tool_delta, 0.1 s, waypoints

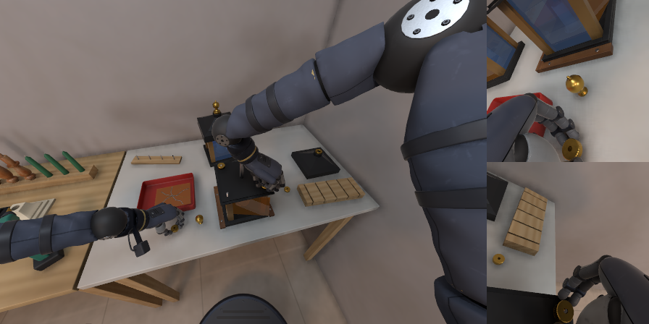R 69 411 314, -1 100 0, 98 1 -19, 26, tips 14 26 124, 24 67 125, 6 67 125, -10 43 56, -22 42 51. L -243 575 248, 0 100 0, -63 0 -77, 19, tips 15 -29 124, 24 -63 125, 6 -64 125, -10 -43 56, -22 -42 51. Base. Head 0 45. Camera 590, 0 70 71, 100 0 0

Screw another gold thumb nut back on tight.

R500500500500500491503t500499500i500501500m500502500r500499504l500499504 L500500500500500502485t502492498i499506498m500503499r499500500l500500500 B500500500 E502503
